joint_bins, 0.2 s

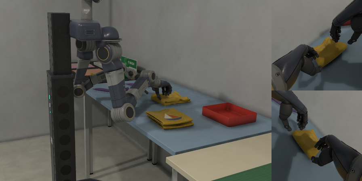R joints 51 19 -80 111 12 -55 7, 485 -25 65, 33 17 -93, 80 48 37, 34, tips 15 22 124, 21 71 125, 4 71 125, -13 72 122, -28 74 109. L joints -65 -10 52 119 7 -53 9, 473 113 64, 37 -17 -92, -91 15 -39, 33, tips 15 -23 124, 21 -71 125, 4 -71 125, -12 -72 122, -28 -74 109. Torso joints 546. Base. Camera -400 -1621 564, 39 88 -25, 92 -40 2

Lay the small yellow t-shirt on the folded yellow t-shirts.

111 133 134 124 125 129 136 91 128 128 128 128 128 128 128 128 128 128 128 128 128 128 128 133 121 128 131 131 129 130 89 128 128 128 128 128 128 128 128 128 128 128 128 128 128 128 128 128 125 123
